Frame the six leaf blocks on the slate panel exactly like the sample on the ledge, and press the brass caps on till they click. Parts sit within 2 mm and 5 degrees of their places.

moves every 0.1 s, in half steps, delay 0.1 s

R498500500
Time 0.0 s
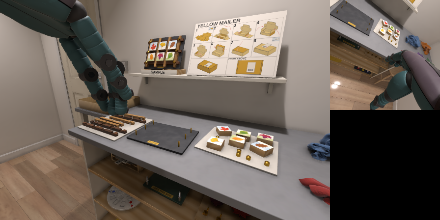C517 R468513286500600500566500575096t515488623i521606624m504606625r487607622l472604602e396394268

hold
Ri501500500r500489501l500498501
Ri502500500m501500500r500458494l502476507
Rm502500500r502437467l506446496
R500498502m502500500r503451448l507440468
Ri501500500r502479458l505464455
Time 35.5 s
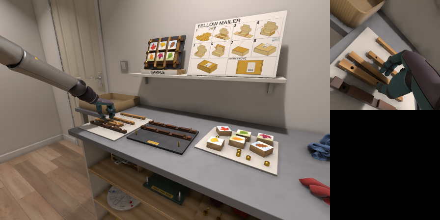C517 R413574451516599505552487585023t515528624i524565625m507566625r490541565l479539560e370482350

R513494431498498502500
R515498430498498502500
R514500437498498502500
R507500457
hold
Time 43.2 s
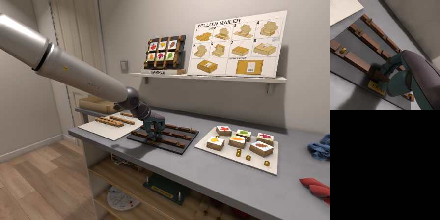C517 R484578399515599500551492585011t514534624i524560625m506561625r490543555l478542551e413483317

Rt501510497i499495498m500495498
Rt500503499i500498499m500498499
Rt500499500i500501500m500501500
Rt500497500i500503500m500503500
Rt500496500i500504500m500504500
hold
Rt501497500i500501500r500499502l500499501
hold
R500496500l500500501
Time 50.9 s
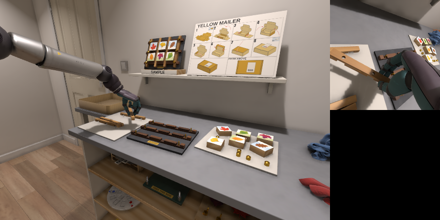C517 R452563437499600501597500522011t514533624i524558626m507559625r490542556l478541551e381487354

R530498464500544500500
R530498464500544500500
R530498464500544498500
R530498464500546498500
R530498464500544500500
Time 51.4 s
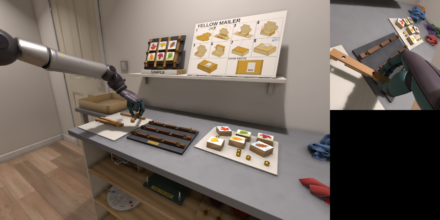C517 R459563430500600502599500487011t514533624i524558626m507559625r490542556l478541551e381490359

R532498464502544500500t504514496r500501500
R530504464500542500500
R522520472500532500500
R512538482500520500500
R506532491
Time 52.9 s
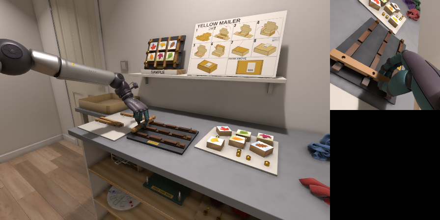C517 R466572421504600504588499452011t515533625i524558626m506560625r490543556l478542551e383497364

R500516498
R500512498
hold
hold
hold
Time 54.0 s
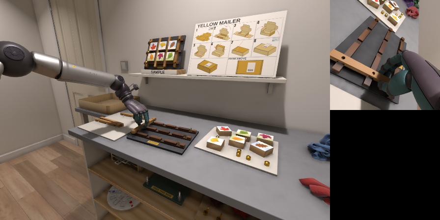C517 R466574422505600505586498449011t515533624i524558626m506560625r490543556l478542551e383498366

R500498498500502500500
hold
hold
R499500496500498498500
R499504496500496498500
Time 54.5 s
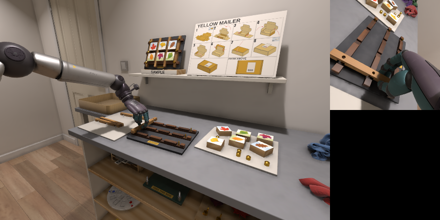C517 R466573422505600504585498448011t515533624i524558626m506560625r490543556l478542551e383498366

R499510496
R499512496
R499510496500500498500
Rt502514496i498490496
R500500498
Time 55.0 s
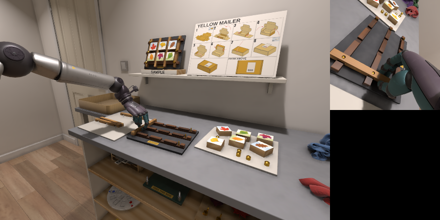C517 R466576421506600505586497449011t516533624i524558626m506560625r490543556l478542551e383498366

R500498498
hold
hold
R500504498
R500508498
R501512496
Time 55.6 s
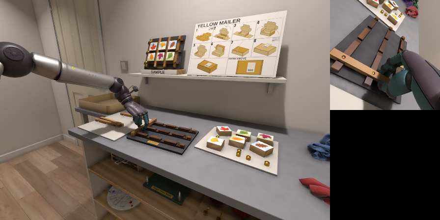C517 R466576421507600505586497449011t515532624i524558625m506559625r490543556l478542551e382498366

R501512496m500497499
hold
R500504498
hold
hold
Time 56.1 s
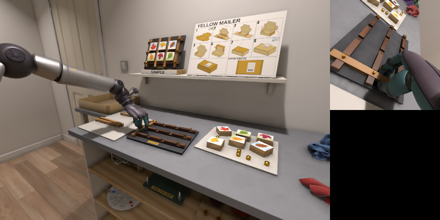C517 R466578421507600505586497449011t515532624i524558625m506559625r490543556l478542551e382499367

hold
Rt502511497i498493497
Rt501504499i499498499m500499500
Rt500499500i500501500m500501500
Rt500497500i500503500m500503500
Rt500495500i500505500m500505500
Ri500506500m500505500r500498503l500499504
Rt500496500r500499503l500499503
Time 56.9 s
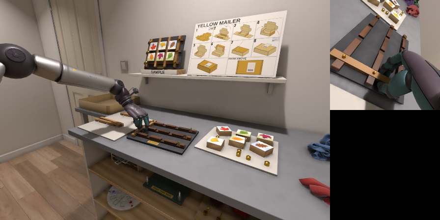C517 R466578421506600505586497449018t515529624i524561625m506563625r490543556l478542551e383499367

Rr500498506l501498506
R498494498r500499504l501500503
R498476498l500500503
R498454498500498500500t500501500i499500500r500500502l500500502
R496436507500490500500t500502500r500500502
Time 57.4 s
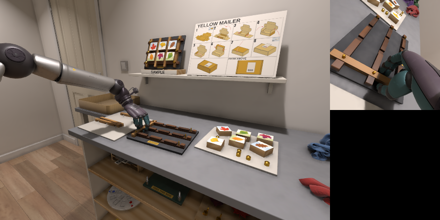C517 R466577421506600505586497449025t515526624i524566625m506566625r490541562l478540557e382499367

R494432519500482502500r500500502
R488452534500470502500r500500502l501500501
R487476540498462502500
R484494546498458502500
R484498546500458502500
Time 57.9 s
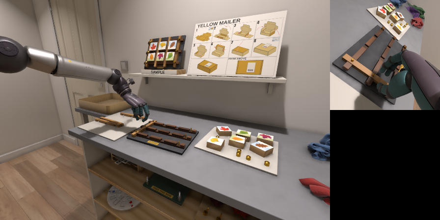C517 R464566427505600505593497464023t515528624i523566625m506566625r490541565l479540559e382495363

R483498548500458500500
R484500546500456500500
R483500548500456500500
R484500546500456502500
R484498546500458502500
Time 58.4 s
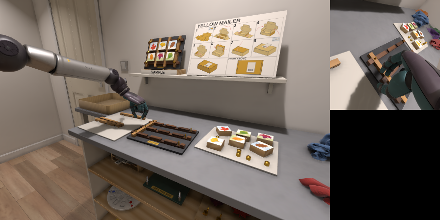C517 R460566438502600505600498497023t515528624i523566625m506566625r490541566l479540559e383494362

R484498546498458500500
R484498546498458500500
R483500548498456500500
R483498548500456500500
R484500546500458500500
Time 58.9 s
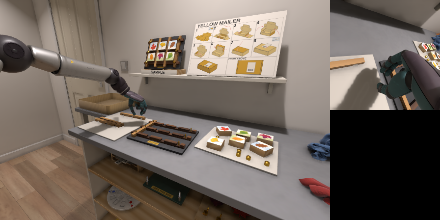C517 R456566449501600503595498531023t515528624i523566625m506566625r490541566l479540559e387495362

R483498548500458500500
R483500548498458502500
R483498548498456500500
R484500546500456500500
R484500546500456500500
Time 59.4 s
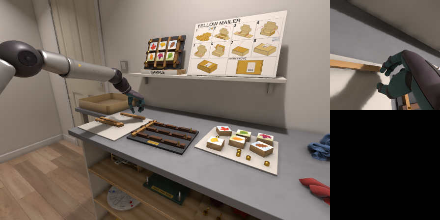C517 R453567461500600501579500561023t515528624i523566625m506566625r490541566l479540559e393498363

R484500546500458500500
R483502548498458500500
R484508544500460500500
R489524530500470500500
R495540513
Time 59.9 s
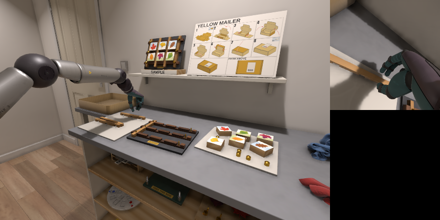C517 R449568472500600500555500584023t515528624i523566625m506566625r490541566l479540559e401507366

R497534503
hold
hold
hold
R500510498t500498500i500502500m500503500
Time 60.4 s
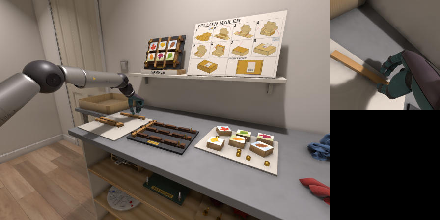C517 R448573474500600500549500587023t515528624i523566625m506566625r490541566l479540559e403511367

R500522498500498498500
R500530498t500498500
R500528498
R500518498
hold
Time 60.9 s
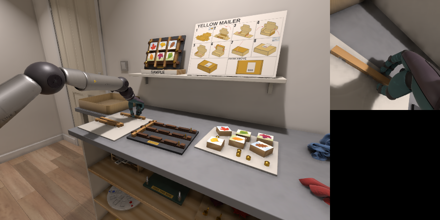C517 R448579474500600500548500588028t515525624i523568625m506569625r490541566l479540559e403512368

hold
hold
Rt500506500i500495500m500496500
hold
Rt500505500i500495500m500496500
Rt500504500i500495500m500496500
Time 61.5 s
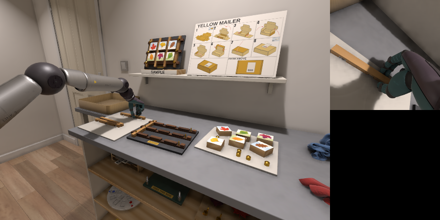C517 R448579474501600500548500588019t515530624i523563625m506565625r490541566l479540559e403512368

Rt500504500i500495500m500496500
Rt500504500i500495500m500496500
Rt500499500i500500499m500495501
Rm500495500
Rt501508498i499496499m500499499
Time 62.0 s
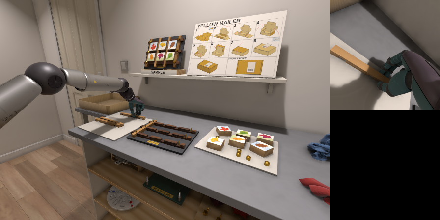C517 R448579474501600500548500588014t515531625i524560625m506560626r490541566l479540559e403512368

Rt501515496i499493499m500498498r500500498l500500498
Rt502519494i499491498m500496497r500500497
Rt501516495m499494497r500500497l501500497
R498486498r500500497
R499462496i498491497r500500497l501501498
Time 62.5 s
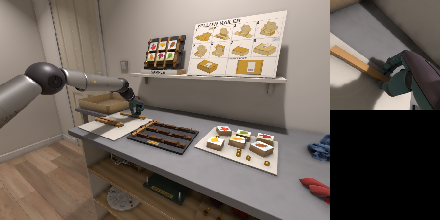C517 R448579474500600500548500588011t515534624i524560626m506560625r490541562l479540557e403512368

R502432490500504500500m500494497r500500497l500500498
R511412480500512500500
R518422465500524500500t502515495r500501497l500500498
R526450448502536500500
R532480439500542500500r500501498l500501498
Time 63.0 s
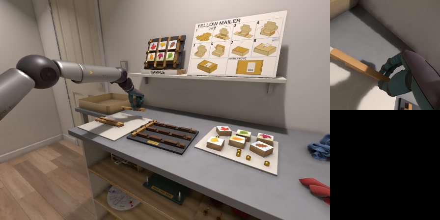C517 R450565470500600500557500582011t515534624i523559626m506560625r490541558l479540553e401507365

R535494434500546500500
R535498434500546500500i499490497r500501498l500501498e481470484
R535498434502546500500
R535498434500546500500
R535498434500546500500
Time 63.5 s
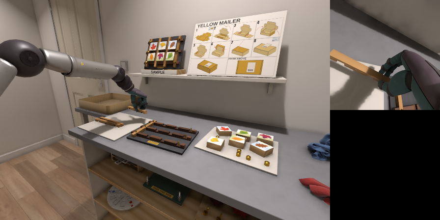C517 R458564456500600501582499557011t514533624i524559626m506560625r490542556l478541551e396498360

R533500433500546500500
R535498434500546500500
R534498436500546500500
R535498434500546500500
R533498433500546500500
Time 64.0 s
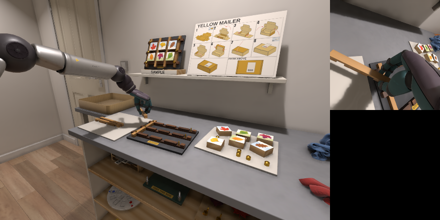C517 R466564442500600501597499524011t514533624i524559626m506560625r490542556l478541551e391494359

R533498433500546500500
R534498436500546500500t503515496r499501500
R535500434500546500500
R535500434500546500500
R535498434500546500500
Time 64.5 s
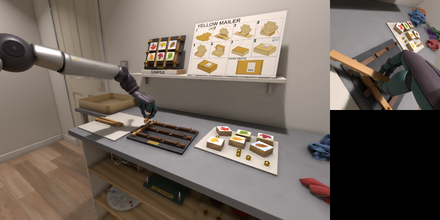C517 R474564428501600501599500488011t515533625i524559626m506560625r490543556l478541551e390494360

R534498436500546500500
R535500434500546500500
R529512443500538500500
R519532459500526500500
R511538478500514500500
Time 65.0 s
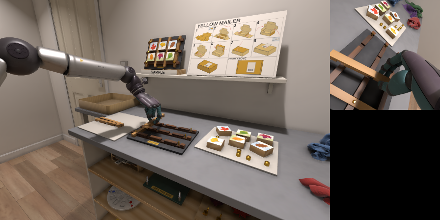C517 R481565414501600501590500456011t515533625i524559626m506560625r490543556l478541551e393496361

R504526491
R501510496500502500500t504516495i498490496m500495498
hold
hold
hold
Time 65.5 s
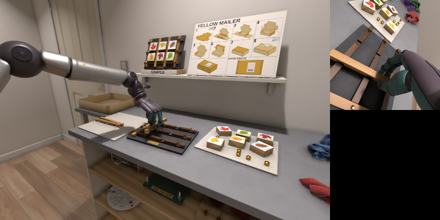C517 R482570412501600501588500452011t515533625i524558626m507560625r490543556l478541551e394498362

R499504496504506499500
R499512496507510497500
R499524496507510495500
R500530498507506497500
R500530498
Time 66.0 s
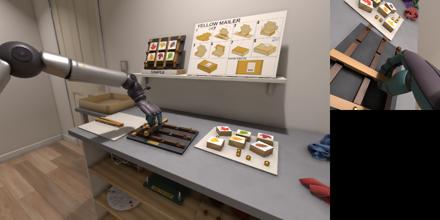C517 R482573412503600505585500448011t515533625i524558626m507560625r490543556l478541551e393498363

R500522498
R500518498
R498514498
hold
hold
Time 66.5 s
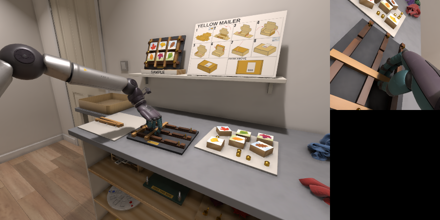C517 R482578413503600506585501447011t515533625i524558625m507560625r490543556l478541551e393500364

R500500498
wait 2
Rt503512496i498492497m499497499
Rt501504499i499497499m500499500
Rt500499500i500501500m500501500
Rt500497500i500503500m500503500
Rt500495500i500505500m500505500
Rt500495500i500507500m500506500r500498504l500500503
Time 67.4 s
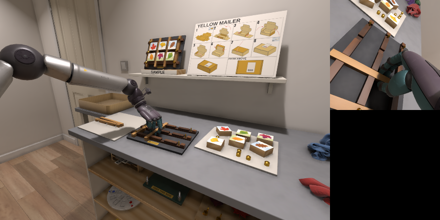C517 R482578413503600506585500447016t515530625i524561626m507562625r490543556l478541551e393500364

Rt500497500i500504500m500502500r500499504l500499503
Rt500500499r500498507l501498505
R501494496r500500504l500499503
R499474496r500501503l500500502
R496452499r500500502l500500502
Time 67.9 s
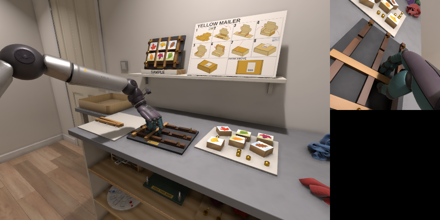C517 R482578412503600506585501447023t515528624i524566626m507565625r490541563l478540556e393500364

R484438507500490500500r500500502
R469438518498478500500l501500502
R453456527498466500500r500499501
R444478533498458500500r500499501l501500501
R441494536498456502500
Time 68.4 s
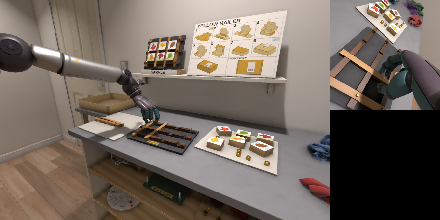C517 R476566416503600505592500460023t515528624i524566626m507565625r490541565l478540559e389494360

R439500536498454502500l500499501
R439500536500456502500
R439498536500456500500
R441498536500456500500
R439500536498454500500
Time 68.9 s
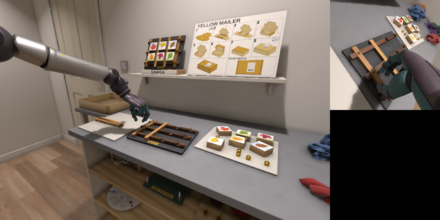C517 R462566425500600504600500494023t515528624i524566626m507565625r490540566l478539560e383487355

R439500536498454500500
R439500536498454500500
R439498536500456500500
R439498536500456500500
R439498536498456500500
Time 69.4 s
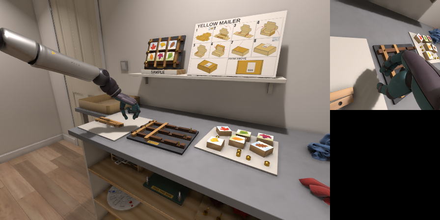C517 R448567433499600503595500530023t515528624i524566626m507565625r490540566l478539560e380484350

R439498536498456500500
R439500534498456500500
R439500534500454500500
R441500536500454500500
R441500536500456500500e522500493
